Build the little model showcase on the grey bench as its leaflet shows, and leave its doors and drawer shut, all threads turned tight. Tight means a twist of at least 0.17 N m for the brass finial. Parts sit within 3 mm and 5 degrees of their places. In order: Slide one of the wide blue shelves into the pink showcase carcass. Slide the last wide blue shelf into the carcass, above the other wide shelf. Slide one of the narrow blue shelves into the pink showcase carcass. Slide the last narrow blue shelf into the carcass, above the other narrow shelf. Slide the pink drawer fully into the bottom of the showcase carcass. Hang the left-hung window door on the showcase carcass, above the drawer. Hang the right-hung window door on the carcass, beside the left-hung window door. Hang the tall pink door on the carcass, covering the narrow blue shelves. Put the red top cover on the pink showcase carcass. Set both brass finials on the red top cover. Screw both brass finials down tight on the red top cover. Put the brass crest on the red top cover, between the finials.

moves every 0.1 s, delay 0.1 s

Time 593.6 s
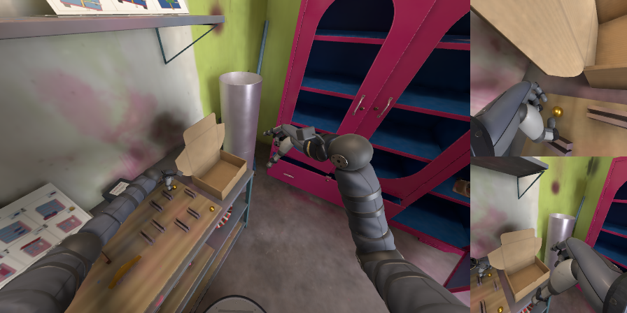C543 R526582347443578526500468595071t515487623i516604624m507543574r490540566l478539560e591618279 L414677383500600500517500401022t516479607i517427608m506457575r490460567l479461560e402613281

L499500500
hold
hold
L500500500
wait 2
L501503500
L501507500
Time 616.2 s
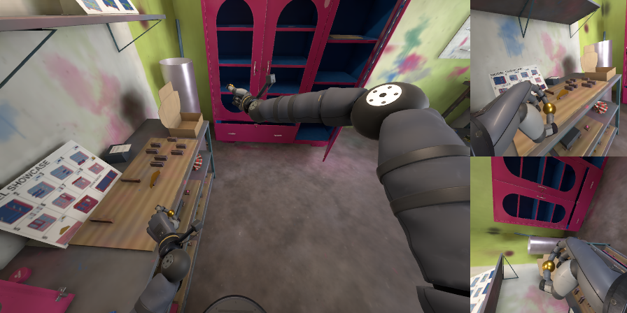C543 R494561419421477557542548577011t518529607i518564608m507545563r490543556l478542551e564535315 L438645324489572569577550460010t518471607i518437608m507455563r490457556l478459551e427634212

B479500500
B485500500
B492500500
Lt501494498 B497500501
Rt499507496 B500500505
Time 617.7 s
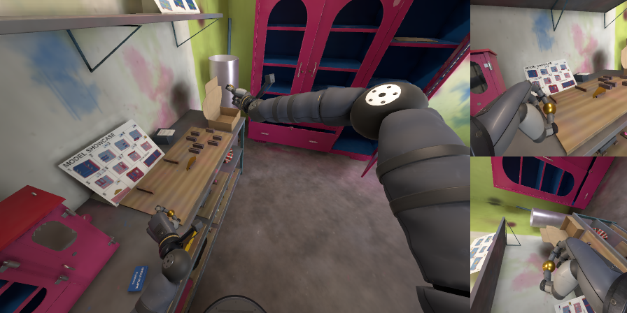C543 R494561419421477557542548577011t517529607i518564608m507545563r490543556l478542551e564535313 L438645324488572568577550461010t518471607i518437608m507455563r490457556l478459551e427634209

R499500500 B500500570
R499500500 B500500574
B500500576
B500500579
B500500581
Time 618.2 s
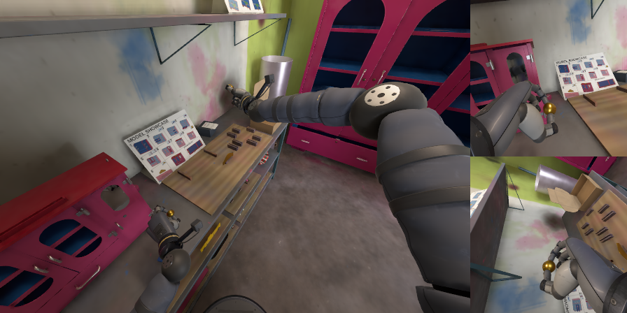C543 R494561419421477557542548577011t517529607i518564608m507545563r490543556l478542551e564535313 L438645324488572568577550461010t518471607i518437608m507455563r490457556l478459551e427634209

B500500583
B500500584
B500500585
B500500585
R499499499 B500500584
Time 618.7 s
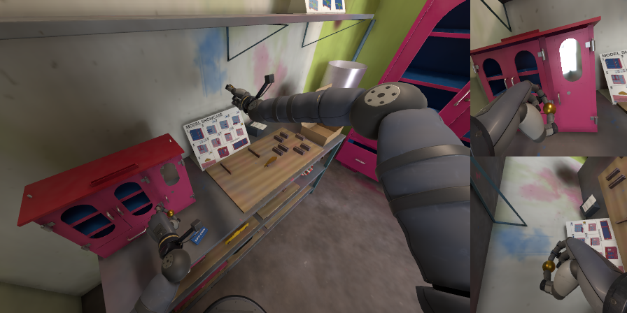C543 R494561419421477557542548577011t517529607i518564608m507545563r490543556l478542551e564535313 L438645324488572568577550461010t518471607i518437608m507455563r490457556l478459551e427634209

L500500499 B500500582
B500500580
B500500577
B500500574
R502500499 B500500570
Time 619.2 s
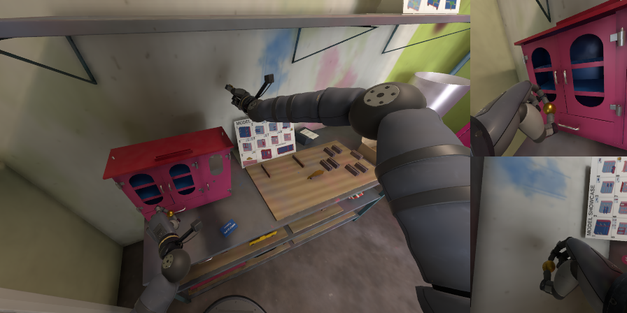C543 R493561419421477557542548577011t517529607i518564608m507545563r490543556l478542551e563535313 L438645324488572568577550461010t518471607i518437608m507455563r490457556l478459551e427633209

B500500567
B500500562
B500500557
B500500551
R501499500 L501499500 B499500546
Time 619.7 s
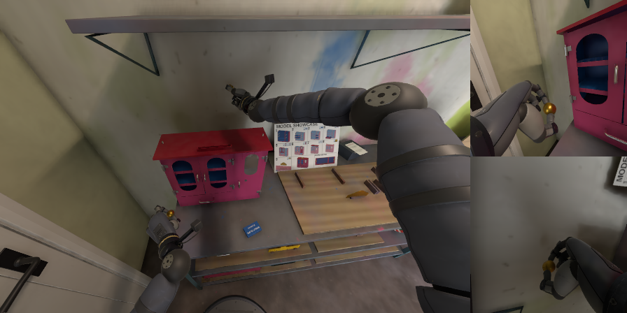C543 R494561419421477557542548577011t517529607i518564608m507545563r490543556l478542551e566535311 L438645324488572568577550461010t518471607i518437608m507455563r490457556l478459551e427633210

B499500540
R502499499 B500500533
B501500527
B500500520
L501500501 B500500513
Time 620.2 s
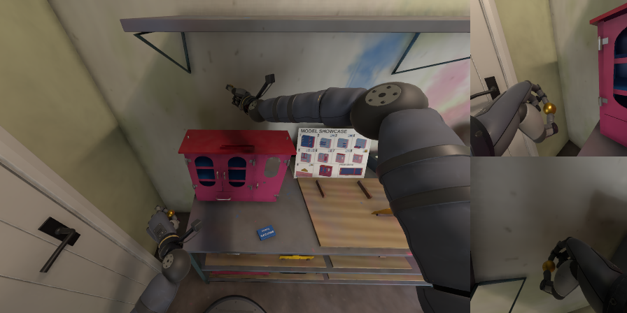C543 R494561419421477557542548577011t517529607i518564608m507545563r490543556l478542551e564535313 L438645324488572568577550461010t518471607i518437608m507455563r490457556l478459551e427634209

R502500499 B500500506
R502499499
hold
L501500500
hold
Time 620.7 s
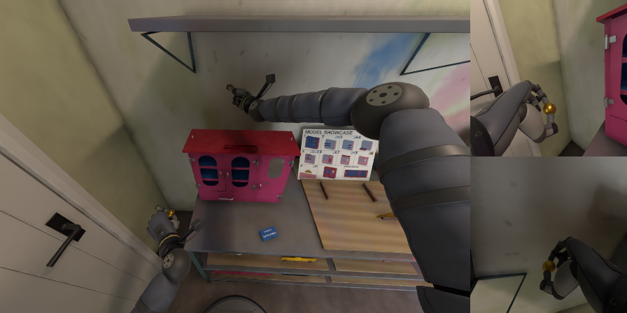C543 R494561419421477557542548577011t517529607i518564608m507545563r490543556l478542551e564535313 L438645324488572568577550461010t518471607i518437608m507455563r490457556l478459551e427634209

hold
hold
hold
R502499498499502502500 L499493505498500501500
R504499496498504504500e503498499 L498485512496499503500e496506522
R505499494496507507500e507498499 L495474521494498504500e494510540
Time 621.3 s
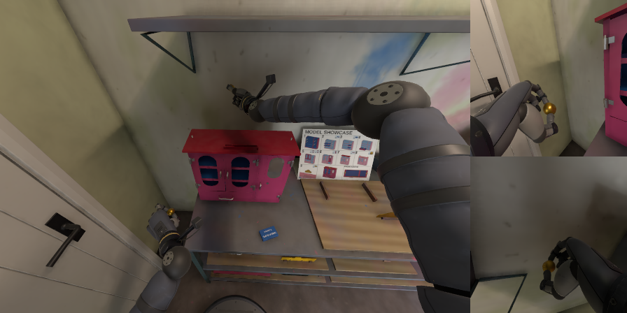C543 R495561418424475560543550575011t517529607i518564608m507545563r490543556l478542551e565534313 L438642327486574566576550460010t518471607i518437608m507455563r490457556l478459551e427635214

R508499492494509511500e509499499 L493465530492497506500e503512552
R509499490494510512500e511501499 L492460535490497506500e504509565
R510498489494511513500e513506500 L491458537490497505500e499502573
R509499488493511513500t501507497e514511501 L491457538490498504500e503496573
R509499487493511513500e512509500 L490458539491498502500e510491570
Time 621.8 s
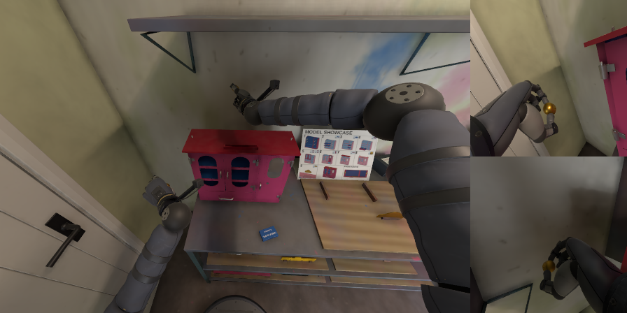C543 R501560413443469576542568560011t517529607i518564608m507545563r490543556l478542551e571536312 L433622345476582552574550455010t518471607i518437608m507455563r490457556l478459551e428638248

R508499485493511514500 L491459539491499501500e512485568
R508500484492510514500 L492460540491499501500e511478567
R507500483492510514500 L495460541490500499500e512471566
R507501482493510514500 L498461541489500497500e514464563
R507503481492510513500 L506464540488501496500e517460557
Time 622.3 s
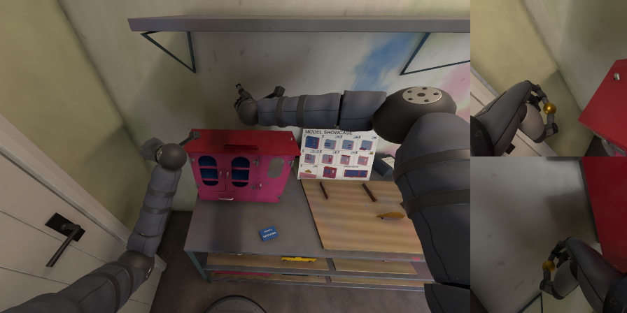C543 R506560405468469589532585541011t517529607i518564608m507545563r490543556l478542551e575536311 L430601366476591535575540447010t518471607i518437608m507455563r490457556l478459551e435624285

R507503480492510513500 L514469538487503494500e520457550
R507503478492510514500 L525477532486504492500e523459541
R507504477491509514500 L533485524486505491500
R506505477491509513500 L539494517487505491500
R506505476491509513500 L541500511488505491500e517474516
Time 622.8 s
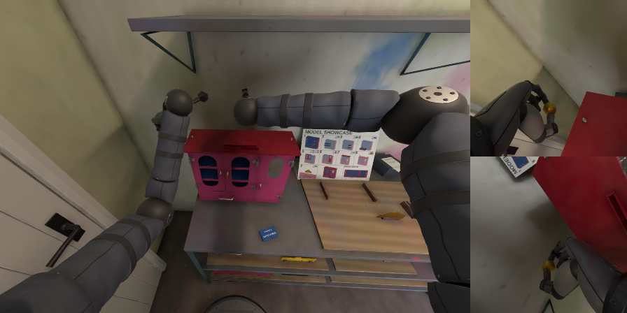C543 R511563394491480598515597521011t517529607i518564608m507545563r490543556l478542551e578536310 L444591381492599510574513434010t518471607i518437608m507455563r490457556l478459551e448603305

R506506476491509514500 L533503506491504492500e508481511
R505507476491509514500 L521502502494503495500e509490505
R504508476490509513500 L510502500
R506507476490508513500 L502500500
R507507476490508513500
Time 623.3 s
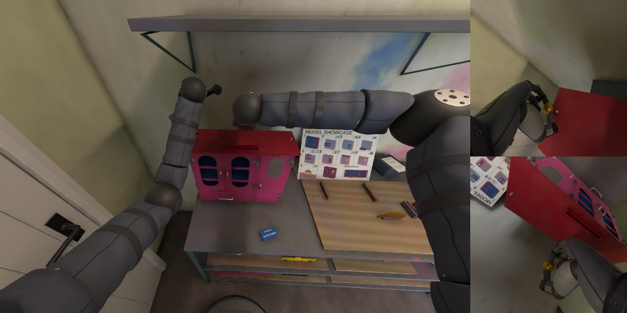C543 R515568381511498599491600503011t517529607i518564608m507545563r490543556l478542551e582537309 L455592382500600500572500430010t518471607i518437608m507455563r490457556l478459551e452597308

R507508477490508513500
R507508480490508512500
R507508482490508511500
R505506487492506508500
R503503492495504505500 Lt499494497
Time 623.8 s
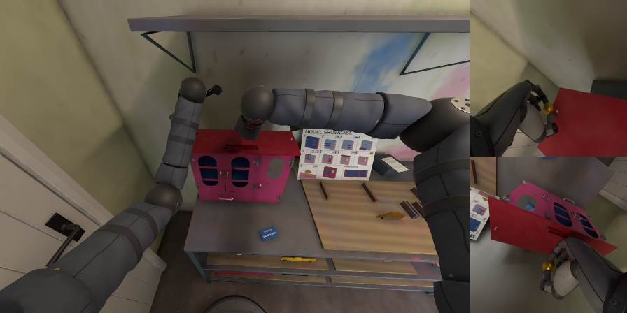C543 R519573370522519596470595488011t517529607i518564608m507545563r490543556l478542551e587540308 L455592382500600500572500430010t518471607i518437608m507455563r490457556l478459551e452597308

R501501496498502503500
R500500498
hold
hold
R501500499499500501500
R502501497497501503500
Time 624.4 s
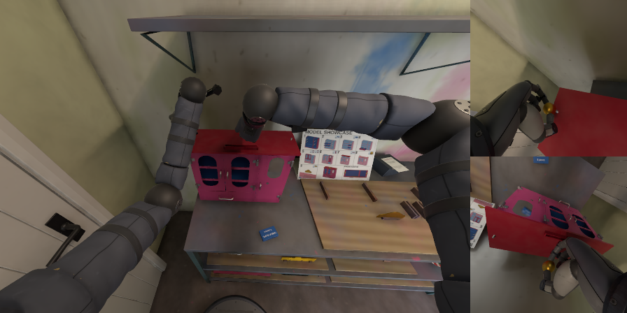C543 R519573369524522595467593487011t517529607i518564608m507545563r490543556l478542551e588540308 L455592382500600500572500430010t517471607i518437608m507455563r490457556l478459551e452597308

R504503494495503505500
R505505492494505506500
R507506491492506508500
R509507490490507510500
R510507491488508511500
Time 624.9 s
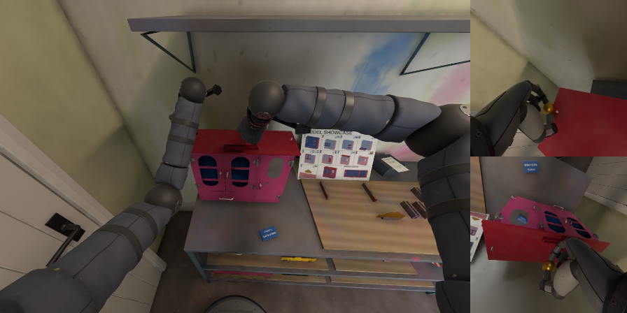C543 R522576365527535589455587479011t517529607i518564608m507545563r490543556l478542551e592543306 L455592382500600500572500430010t517471607i518437608m507455563r490457556l478459551e452597308

R511507492488508512500
R512507494488508512500
R513508496488508512500e512506494
R513507498488508511500
R514506500488509511500
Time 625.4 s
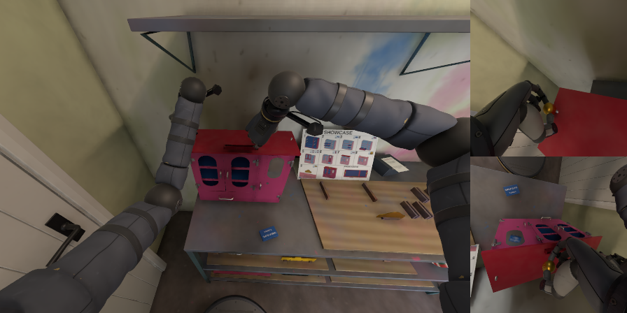C543 R528582361529561574434569470011t517529607i518564608m507545563r490543556l478542551e599547303 L455592382500600500572500430010t517471607i518437608m507455563r490457556l478459551e452597308

R514506503487509511500
R515506505487509510500
R516505507488509510500
R516505509488509510500
R517505511487509510500
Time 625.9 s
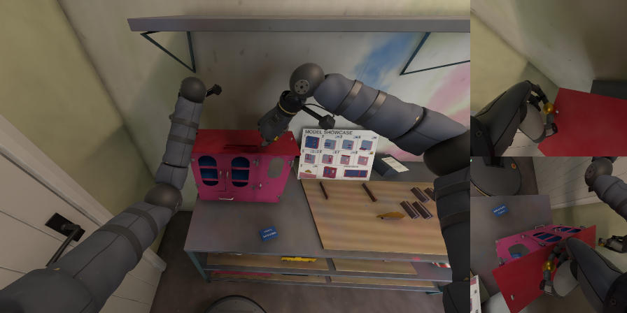C543 R536586363526581552417546469011t517529607i518564608m507545563r490543556l478542551e603552301 L455592382500600500572500430010t517471607i518437608m507455563r490457556l478459551e452597308

R517505513487509510500
R517504515488509510500
R518504516488509510500
R519504516488509509500
R518504517488510509500
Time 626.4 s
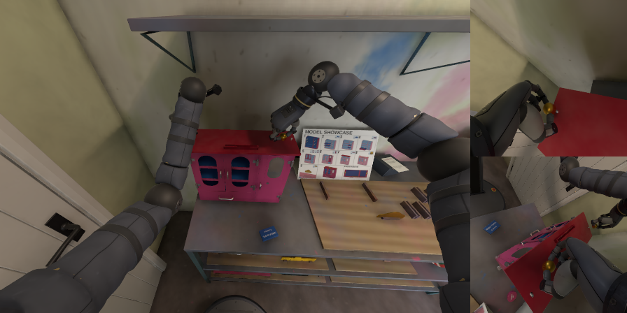C543 R546589370515595527405522476011t517529607i518564608m507545563r490543556l478542551e601556303 L455592382500600500572501430010t517471607i518437608m507455563r490457556l478459551e452597308

R518504518488510508500
R518503518488509508500
R515502516490508507500
R512503512493506505500
R509502508495505503500
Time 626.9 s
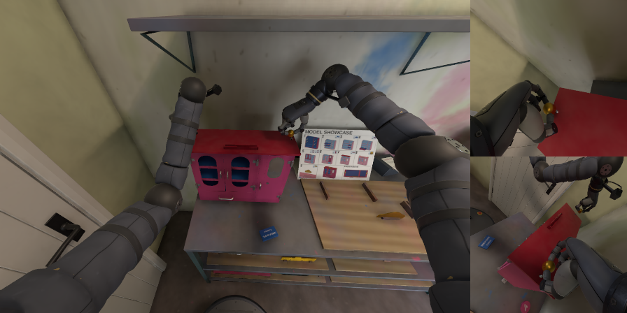C543 R554591378503600504401503490011t517529607i518564608m507545563r490543556l478542551e592557308 L455592382500600500572501430010t517471607i518437608m507455563r490457556l478459551e452597308

R506500505497503502500
hold
hold
hold
R501501500500501500500 L500501500
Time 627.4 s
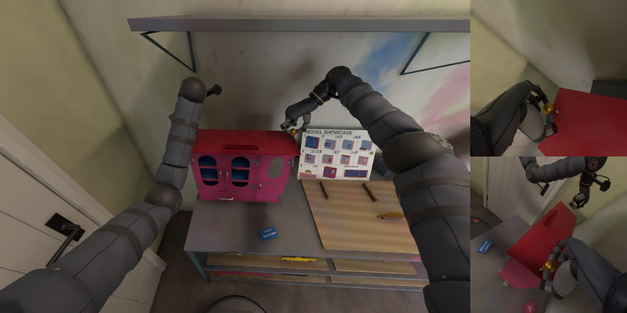C543 R556592380500600500400500493011t517529607i518564608m507545563r490543556l478542551e590556309 L455592382500600500572501430010t517471607i518437608m507455563r490457556l478459551e452597308

R501504500 L500503500500500499500
R501507501 L501506500e494502499
R501508501 L501507500e492502500
R501507500 L499506500
R501505500 L499504500
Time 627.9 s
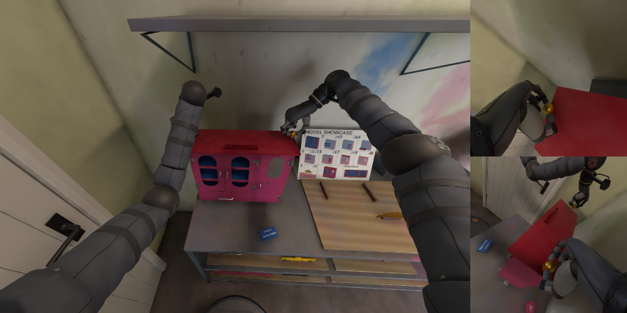C543 R557595380500600500400500494011t517529607i518564608m507545563r490543556l478542551e590558309 L455595383500600500572500430010t517471607i518437608m507455563r490457556l478459551e450599308

hold
R500501499
R500500499
hold
L500500500
hold
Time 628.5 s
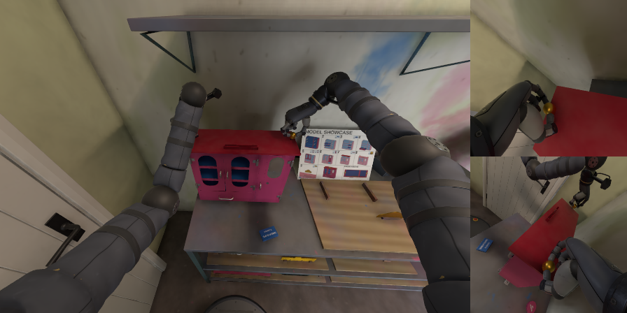C543 R557596380500600500400500494011t517529607i518564608m507545563r490543556l478542551e590558309 L455596383500600500572500430010t517471607i518437608m507455563r490457556l478459551e450599308

R499501499 L501501500
R499502499499500500500 L501502500499500500500t501494497
R500504499 L500503500
R500505500 L500504500
R500506500500500500500 L500505500
R500507500 L500505500
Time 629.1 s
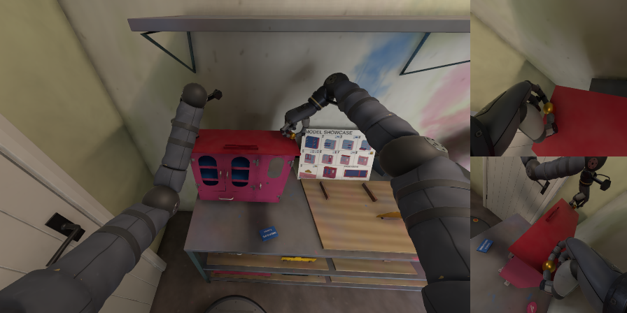C543 R557596380500600500400500494011t517529607i518564608m507545563r490543556l478542551e590559309 L455597383500600499572499430010t518471607i518437608m507455563r490457556l478459551e450600308

R501508500 L501503500
L501502500
hold
hold
R502502500500518500500e526504488 L501502500500518500500
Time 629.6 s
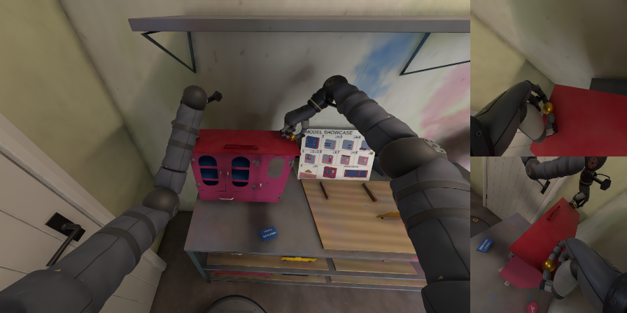C543 R557598380500600500400500494010t517529606i518564608m507545563r490543556l478542551e590560309 L455598383500600500572499430010t518471607i518437608m507455563r490457556l478459551e450600307

R502502500500535500500 L501502501500536500500
R503501498500543500500 L500501501500543500500e463508494
R503501498500545500500 L501501501500545500500e447500496
R502502498500546500500 L500501500500546500500e448495496
R502502498500545500500 L500501499500545499500
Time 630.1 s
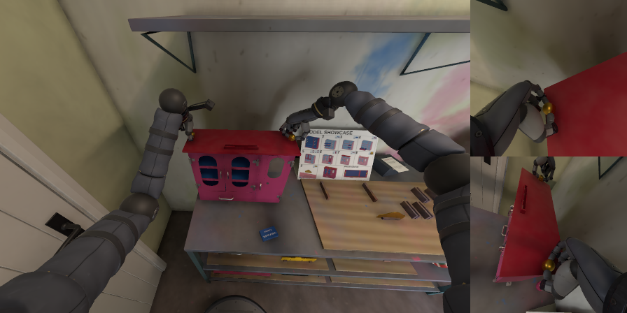C543 R558598380501600500418501557010t517529606i518564608m507545563r490543556l478542551e608561298 L455598383500600500512500401010t518471606i518436608m507455563r490457556l478459551e435603305

R502502497500544501500e515487487 L501501499500544499500
R502502497500544500500 L501501499500544499500
R501502496500545500500e499496502 L501501499500545500500
R501502496500547500500e492499508 L501502498500547500500
R500502496500551500500e483494515 L501502498500550500500
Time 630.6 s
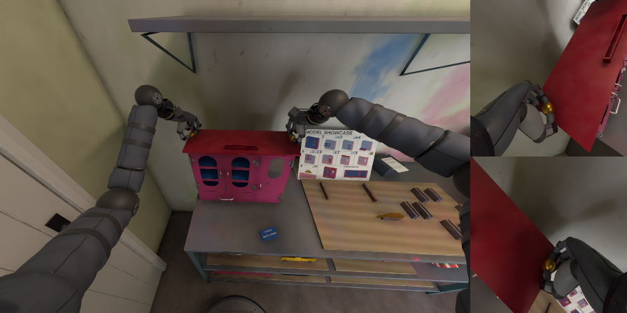C543 R558599379499600499496500600010t517530606i518564608m507545563r490543556l478542551e613557294 L455599384500600500428500430010t518470606i518436608m507455563r490457556l478459551e422596306

R500502496500553499500e475493521 L500501498500553500500
R499501496499548499500e470496523 L500501498500549500500
R499501497499542499500e470498521 L499501498500542499500
R499501497500536499500t501504498i501493498 L499501497500535500500t500497499i501507498
R499501497500522499500t500501499i500498499 L499501497500521500500t500499500i500502500
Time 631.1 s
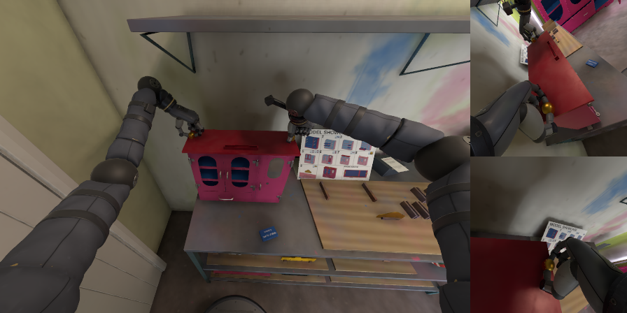C543 R557599378499600500571500570010t518529606i518564608m507545563r490543556l478542551e598555304 L456599384501600500400501506010t517470606i518436608m507455563r490457556l478459551e427575315

Rt500499500i500501500 Lt500501500i500499500
R499501498t500497500i500502500 L497501498t500503500i500498500
R499501498t499496501i500503500 L498501499500501501500t500504500i500497499
Rt499495500i499504499m500500501r500500501 Lt500505500i500496499m500500501
Rt499494500i499507499m500499505r500499502l500500503 L500500500500500500500t499506501i499493499m500501505r500501502l500501504
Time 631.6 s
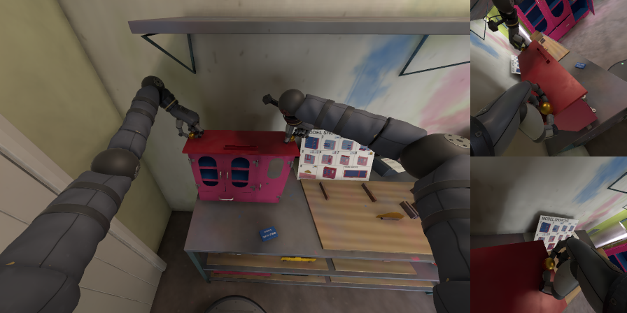C543 R557600378500600500576500566016t517525606i518568608m507545563r490543556l478542551e597555306 L455600384500600500401500513016t517475606i518431608m507455563r490457556l478459551e428572316

Ri499506499m500498507r500498506l500499504 Lt499505500i499495500m500501506r500502506l500501503
Ri500503500m500499508r500499504l501497506 Lm500500506r500502504l501503504
Rm500500506r500499506l500498503 Lm500500506r500502506l501501504
Ri500499500r500499505l500500502 Li500501500m500501505r500501505l501501504
Rl500500502 Lm500500503
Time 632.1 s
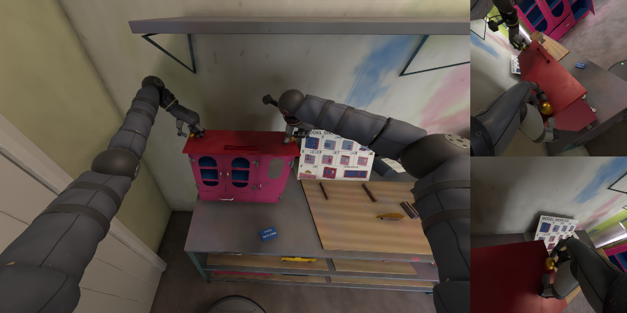C543 R557600378500600500576500566023t517521606i517573607m507544573r490540564l478540556e597555306 L455599384500600500401500513023t516480606i517427608m507456572r490460563l479461558e429573316

Rm500500501r500500502 Lm499500503r500500502l500500502
Rr500500501 Lm499500504r500500501
Rl501500501 Lr500500501
R501499500500499500500 L500501500500498500500
R502498501500492500500 L500500500500491500500m500500503
R502496502500482500500l500499501 L500499501500482500500
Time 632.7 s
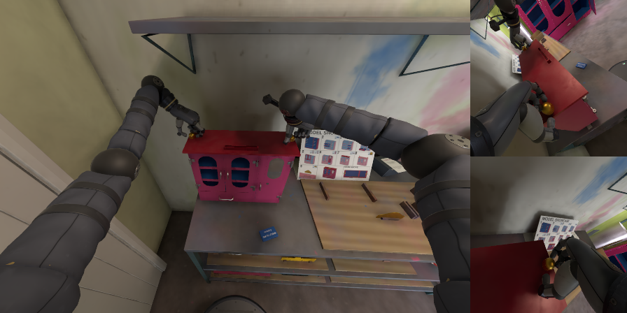C543 R557599378500600500572500569022t517521606i517573607m507544574r490540566l479540559e598555305 L455599384501600500400501507022t516480606i517427608m506457575r490460566l479461560e428575316

R501497502500468501500e522497486 L499499501500469501500
R501498501500458501500 L499499500500458501500m501499501
R501498500500452501500 L499498498500452500500m501499498
R501498501500449501500 L500497498500449500500m500500498
R501499502501451501500e518505484 L500499499500451500500e496517492
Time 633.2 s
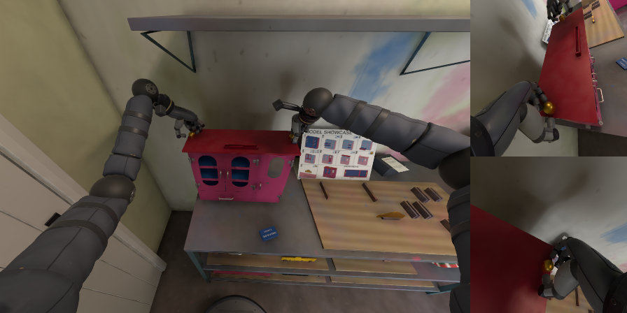C543 R558597379500600499504501600022t517521606i517573607m507544574r490540566l478539560e611556295 L455597384500600499424499435023t516480606i517427608m506456575r490460566l479461560e421593308

R500500502501454501500 L500499499500455500500e504520490
R499500502501456501500 L499500499501456500500
R499501502500457501500 L500501499500457500500
R499500502500456500500 L501500499500457500500
R499501501500454500500 L501501499500455500500
